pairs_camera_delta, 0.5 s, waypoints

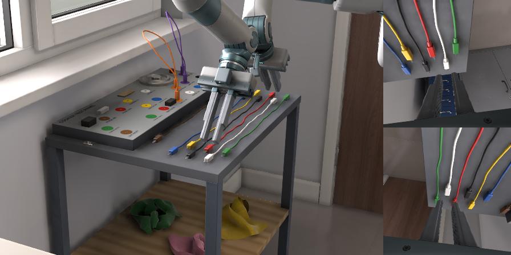R 236 -122 1852, 28 49 83, -90 -17 40, 19. L 44 22 1481, -29 92 -28, 90 17 -39, 19. Base. Camera 1394, 1 -93 -36

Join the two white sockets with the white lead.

R: position x=+1 y=+36 z=+11 | L: position x=+1 y=+35 z=+12 | base forward=+0 left=+0 turn_left=+0.0
